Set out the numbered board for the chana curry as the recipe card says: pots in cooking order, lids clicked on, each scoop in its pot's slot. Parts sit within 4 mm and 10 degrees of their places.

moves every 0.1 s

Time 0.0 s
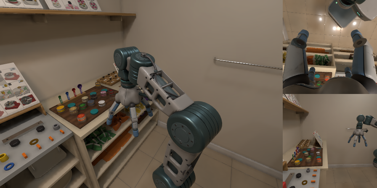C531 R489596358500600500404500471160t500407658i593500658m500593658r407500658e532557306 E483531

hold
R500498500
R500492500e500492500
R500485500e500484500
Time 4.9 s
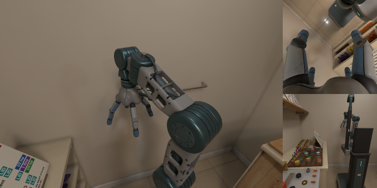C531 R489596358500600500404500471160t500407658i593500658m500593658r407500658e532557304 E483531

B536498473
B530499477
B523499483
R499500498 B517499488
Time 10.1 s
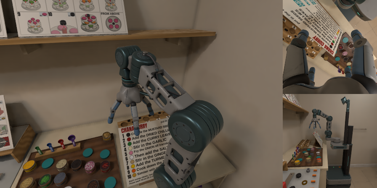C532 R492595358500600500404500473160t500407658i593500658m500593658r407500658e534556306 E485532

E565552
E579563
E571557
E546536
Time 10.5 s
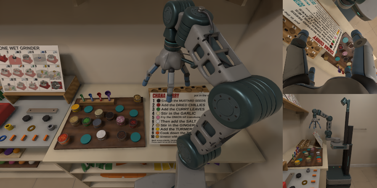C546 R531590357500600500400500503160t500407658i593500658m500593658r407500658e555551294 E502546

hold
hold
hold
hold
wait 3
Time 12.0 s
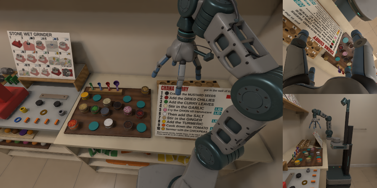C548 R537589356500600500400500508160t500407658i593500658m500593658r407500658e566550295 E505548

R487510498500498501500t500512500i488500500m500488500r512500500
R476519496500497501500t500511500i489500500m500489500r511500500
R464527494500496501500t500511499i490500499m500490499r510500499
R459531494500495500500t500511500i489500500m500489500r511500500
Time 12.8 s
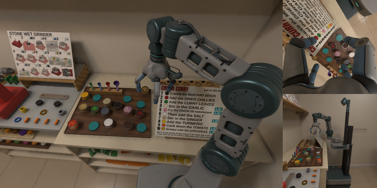C548 R513608352500600500400500497112t500436658i567500658m500567658r433500658e560553299 E505548

R458532500500493502500t500512500i489500500m500489500r511500500e460538510
R455537501500493502500t500512500i489500500m500489500r511500500
R457538508501493501500t500512500i488500500m500488500r512500500
R458536514501493501500t500505500i488500500m500488500r512500500
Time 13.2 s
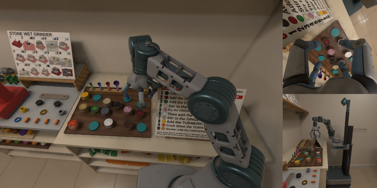C548 R496623353499600500401499487084t500450658i554500658m500554658r446500658e544568304 E505548

R459536518500492502500t500505500i490500500m500490500r510500500
R461536521500493502500t500504500i494500500m500494500r506500500
R463535525501493502500t500504499i495500499m500495499r505500499
R463534528501493501500t500512497i484500496m500484496r516500496
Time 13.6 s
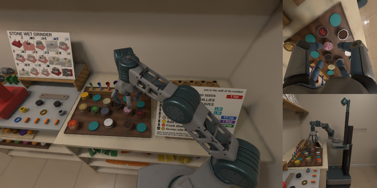C548 R480638361497600500403497476069t500456658i545500658m500545658r455500658e531584314 E505548

R465534529501494501500t500501500i499500500m500499500r501500500
R466534529501494502500t500498501
R470529526501495502500
R477522521501497501500
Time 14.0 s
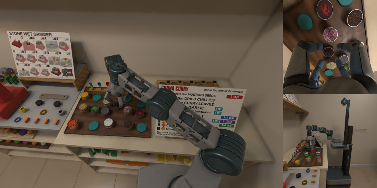C548 R466652372497600500405497468066t500458657i542500658m500542658r458500658e519599325 E505548

R485514514501498501500t500499500
R493506507
hold
hold
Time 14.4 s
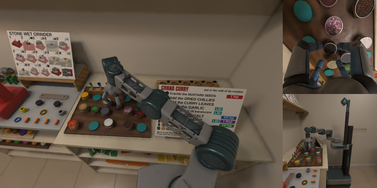C548 R462655375496600500406496466067t500457658i543500658m500543658r457500658e515604328 E505548

hold
R500508500
R499516500
R499521499
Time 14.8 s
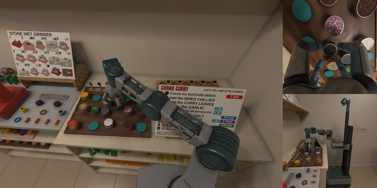C548 R462658376496600500406496466068t500457658i543500658m500543658r457500658e515607328 E505548

R499522499
R500519499
R501514500
R501508500
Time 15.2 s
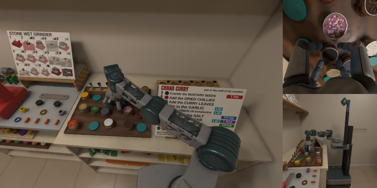C548 R462666375496600500406496466068t500457658i543500658m500543658r457500658e515615328 E505548

hold
hold
hold
Rt500512500i488500500m500488500r512500500
hold
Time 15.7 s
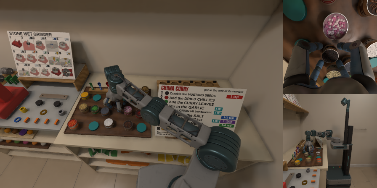C548 R462667375496600500406496466067t500457658i543500658m500543658r457500658e515616328 E505548

Rt500512500i487500500m500487500r513500500
Rt500503499i496500499m500496499r504500499
Rt500507497i489500495m500488495r511500495
Rt500512494i480500491m500480491r519500491
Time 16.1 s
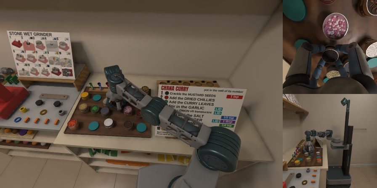C548 R462667375496600500406496466047t500467657i533500658m500534658r467500658e515616328 E505548

Rt500515494i477500490m500476490r523500490
Rm500477490r522500491
R500494500t500513495
R500483501r521500491
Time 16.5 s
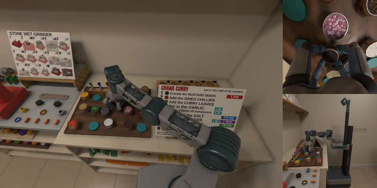C548 R462666375496600500406496466045t500468657i533500657m500533657r468500657e515615328 E505548

R509475503500502500500
R524474506500505500500
R539480509500508500500
R547490511500509500500
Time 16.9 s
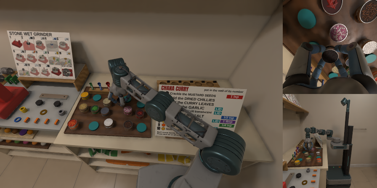C548 R470657378496600501404496472045t500468657i533500657m500533657r468500657e521606327 E505548

R551497512499510500500
R553500513499511500500
R552499516500511500500
R551500518500511499500
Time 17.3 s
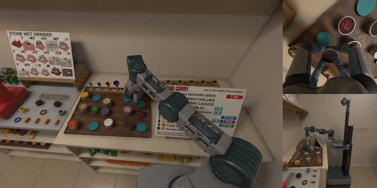C548 R492656383495600501401496487045t500468657i532500657m500533657r468500657e534605327 E505548

R549500521500512499500e523495506
R548500525499512500500e521496511
R546499529500512500500e517497517
R543500533500512499500e516497519
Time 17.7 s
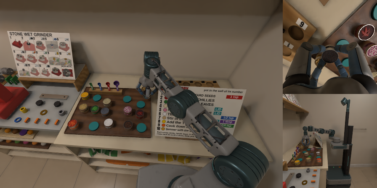C548 R512656394496600502400496504045t500468657i532500657m500533657r468500657e543605331 E505548

R539500536500512499500
R537499539500512499500
R535499541500512500500
R533499542501511500500
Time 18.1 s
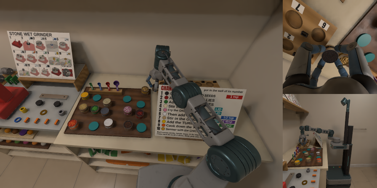C548 R526656407497600501402497519045t500468657i532500657m500533657r468500657e549604343 E505548

R532499542501511500500
R531500541501510499500
R526502535501508499500
R518505525501505500500
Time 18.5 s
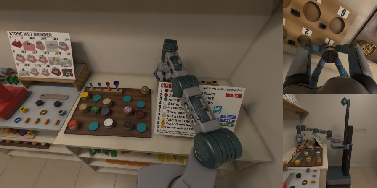C548 R540656426498600502406497535045t500468657i532500657m500533657r468500657e550604355 E505548

R510505515501503500500
hold
R501503502
hold
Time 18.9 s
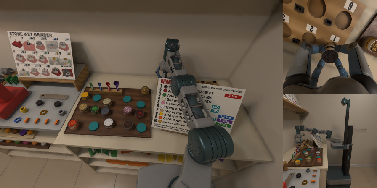C548 R542658430498600503407497537045t500468657i532500657m500533657r468500657e549607359 E505548

hold
hold
R500501501
Re496498501
hold
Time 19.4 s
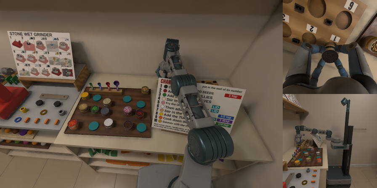C548 R543657430498600503407497537045t500468657i532500657m500533657r468500657e549606359 E505548

hold
hold
hold
R499499500
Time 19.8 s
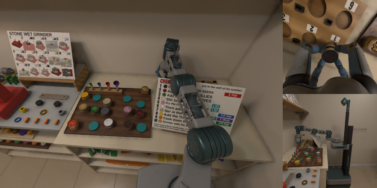C548 R543657430498600503407497537045t500468657i532500657m500533657r468500657e549606359 E505548

R499489499
R499478498
R499470494
R499470490
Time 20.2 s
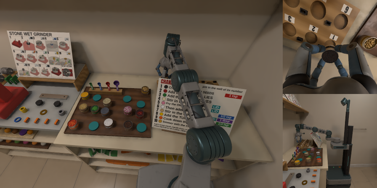C548 R542648428498600503407497537045t500468657i532500657m500533657r468500657e549598358 E505548

R499474487
R499479487
R499488492
R500496497
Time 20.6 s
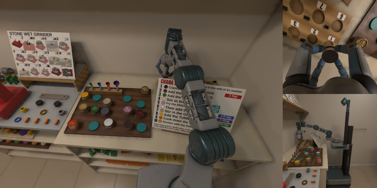C548 R542641424498600503407497537045t500468657i532500657m500533657r468500657e550590353 E505548

hold
hold
hold
hold
R502503503500500499500
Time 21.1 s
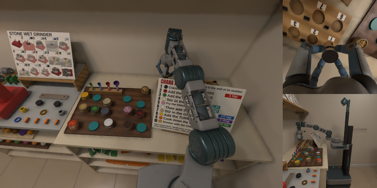C548 R542641424498600503407497537045t500468657i532500657m500533657r468500657e550590353 E505548

R505507507500500498500
R507511511500500497500
R506515512e498494507
R504517510e500493504
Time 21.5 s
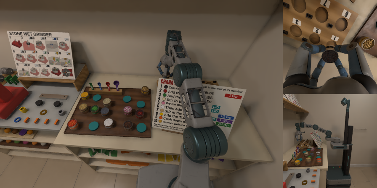C548 R544646428501600502407500537045t500468657i532500657m500533657r468500657e549588355 E505548

R502518507e498493503
R497517504501500501500e496493501
R494515501501500502500e497493500
R495511499500500503500e498495499
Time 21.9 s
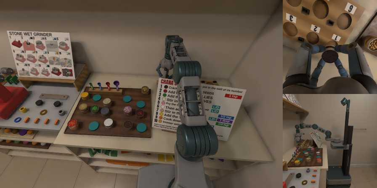C548 R544653430500600503407499537045t500468657i532500657m500533657r468500657e547585356 E505548

R497506499e499498500
hold
hold
hold
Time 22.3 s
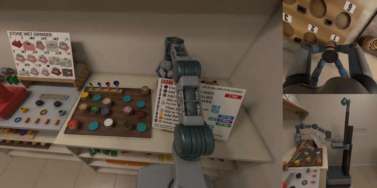C548 R543655430498600502407497537045t500468657i532500657m500533657r468500657e547585356 E505548

hold
R498508499500500501500
R498516498
R498520498500500501500
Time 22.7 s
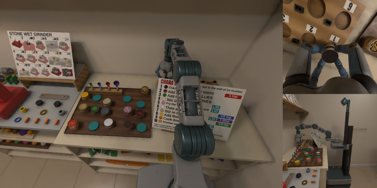C548 R542657429497600502407497537045t500468657i532500657m500533657r468500657e547585356 E505548

R498519499
R499516499
R500513500
R500508500
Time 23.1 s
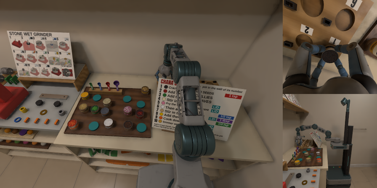C548 R542664429497600502407496537045t500468657i532500657m500533657r468500657e547586357 E505548

R500503500
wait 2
Rt500510497i483500494m501482493r516500494
Rt500503499i494500498m500494498r506500498
Rt500499500i501500500m500501500r499500500
Rt500497500i503500500m500503500r497500500
Rt500495500i505500500m500505500r495500500
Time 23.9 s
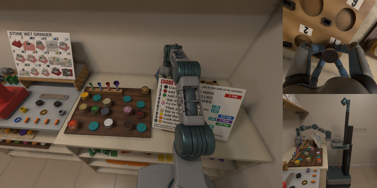C548 R542666429497600503407496537050t500466657i534500657m500535658r466500657e547586357 E505548

Rt500490500i510500500m500510500r490500500
Rm500508500
Ri505500500r495500500
hold
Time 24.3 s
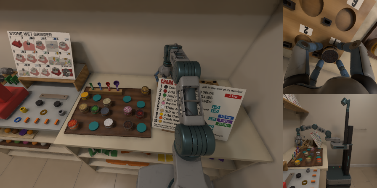C548 R542666429497600503407496537068t500456657i543500658m500544658r457500657e547586357 E505548

hold
R500498500
R499487499
R495476497500501500500
R479475489500505500500
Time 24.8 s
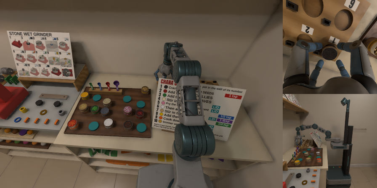C548 R541661429497600503407496538069t500456657i543500658m500544658r457500657e547584356 E505548

R462482480499508500500
R451491474499510500500
R450496471499511500500
R451499468499512499500
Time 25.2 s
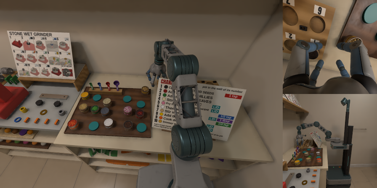C548 R524656419497600503414496550069t500456657i543500658m500544658r457500657e537574348 E505548

R453499465499513499500
R458499460499513500500
R465499455499513500500
R472499450498512500500
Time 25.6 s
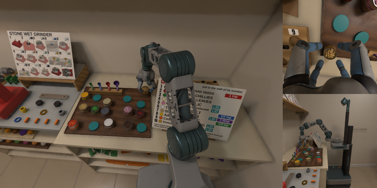C548 R506656403498600503425497566069t500456657i543500658m500544658r457500657e528565337 E505548

R478499446498512500500
R485499444498513500500
R491499443498512499500
R494499444498511499500
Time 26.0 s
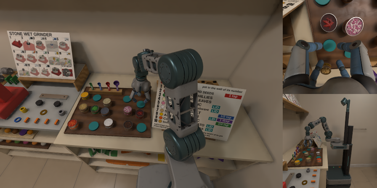C548 R499656380499600502438498578069t500456657i543500658m500544658r457500657e527556322 E505548

R496499446499510500500
R498499456499508500500
R498499469498505500500
R499500484
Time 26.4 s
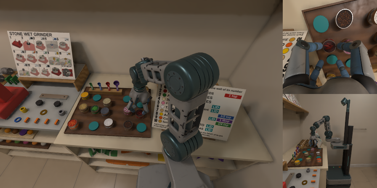C548 R498655362500600501447499585069t500456657i543500658m500544658r457500657e530551309 E505548

hold
hold
hold
R500508500
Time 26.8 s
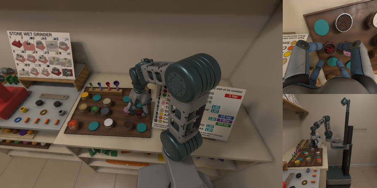C548 R498655360500600500448500585069t500456657i543500658m500544658r457500657e530551308 E505548

R500517500
R500522500
R501522500
R501519500
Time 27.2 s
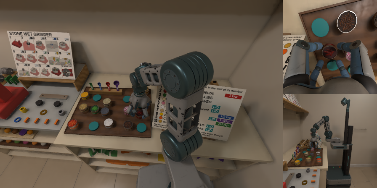C548 R498663360500600500447500585069t500456657i543500658m500544658r457500657e527552312 E505548

R501514500
R500507500
hold
R500500500
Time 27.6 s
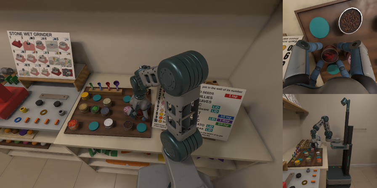C548 R498667360500600500447500585069t500456657i543500658m500544658r457500657e526553314 E505548

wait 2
Rt500511500i488500500m500488500r512500500
hold
Rt500511500i488500500m500488500r512500500
Rt500502500i498500499m500498499r502500499
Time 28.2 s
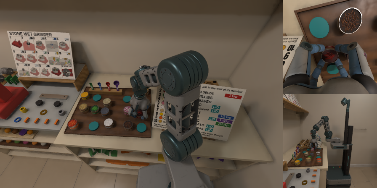C548 R498667360500600500447500585049t500466657i534500658m500534658r466500658e526553314 E505548

Rt500504498i491500496m500492496r508500496
Rt500510496i482500493m500483493r517500493
Rt500513495i477500491m500478491r522500491
Ri478500491
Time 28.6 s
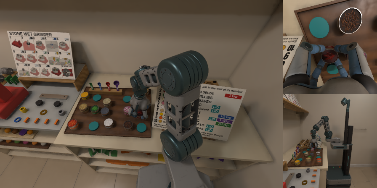C548 R498667360500600500447500585046t500467656i532500657m500532657r468500657e526553314 E505548

R500494500t500512495m500480492
R500483500
R501474508500501500500
R502470523500504500500
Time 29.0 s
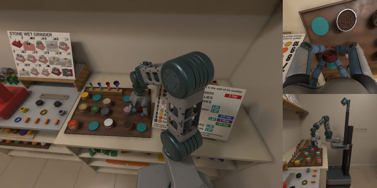C548 R498660362500600500448500586045t500468656i532500657m500532657r468500657e528552312 E505548

R504473537500506499500
R505481546500506499500
R508487550500506500500
R512490551500507500500
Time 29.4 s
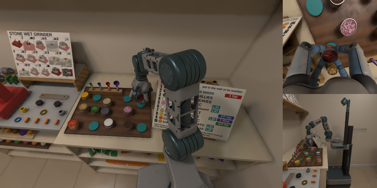C548 R501652381500600499456500590045t500468656i532500657m500532657r468500657e527555320 E505548

R519491549501508500500
R526492546501508500500
R534494541501508500500
R539496537501508500500
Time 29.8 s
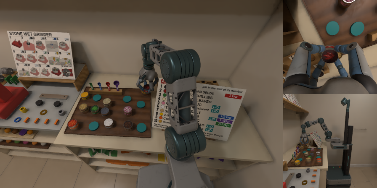C548 R510649398500600500466501594045t500468656i532500657m500532657r468500657e530561332 E505548

R542498533501508500500
R544498529501508500500
R546499527500508500500
R547499525500508500500
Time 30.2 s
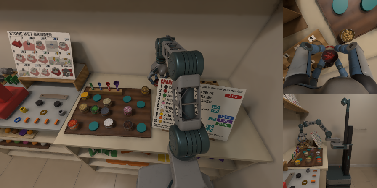C548 R531648412500600499478501598045t500468656i532500657m500532657r468500657e537566341 E505548

R548500525501508500500
R548500525501508500500
R547500525501507500500
R547501525500507500500
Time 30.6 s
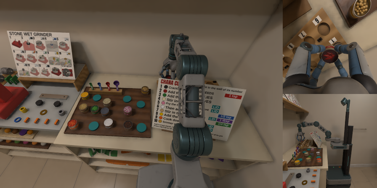C548 R550648422500600500489500599045t500468656i532500657m500532657r468500657e547574349 E505548

R544508523500507500500
R538519520501507500500
R526526514501505500500
R512525507501503500500
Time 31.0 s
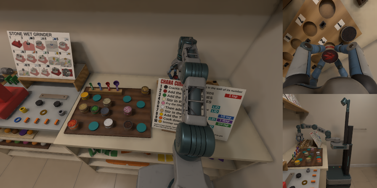C548 R563655429499600500497500600045t500468656i532500657m500532657r468500657e556588357 E505548

R503518502501502499500
R500508500
hold
R500500500500500500500
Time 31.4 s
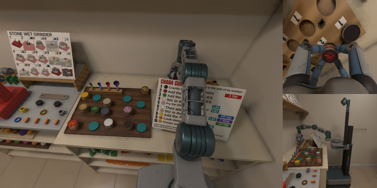C548 R564660429500600500499500600045t500468656i532500657m500532657r468500657e556589358 E505548

hold
hold
R500506500500500501500
R500513499
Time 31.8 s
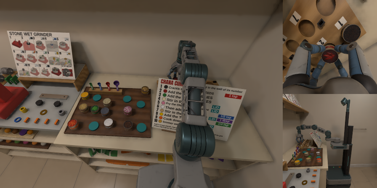C548 R564660429500600500499500600045t500468656i532500657m500532657r468500657e556590358 E505548

R500516499
R500513500
R500507500
hold
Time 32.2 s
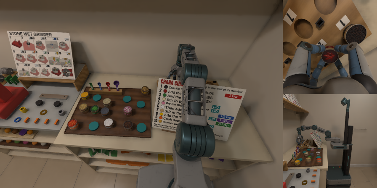C548 R564666429499600500499500600045t500468656i532500657m500532657r468500657e556591358 E505548

hold
R500500500t500508497i483500493m500485494r516500494
Rt500503499i494500498m500495498r505500498
Rt500499500i501500500m500501500r499500500
Rt500497500i503500500m500503500r497500500
Rt500495500i505500500m500505500r495500500
Rt500490501i510500500m500510500r490500500
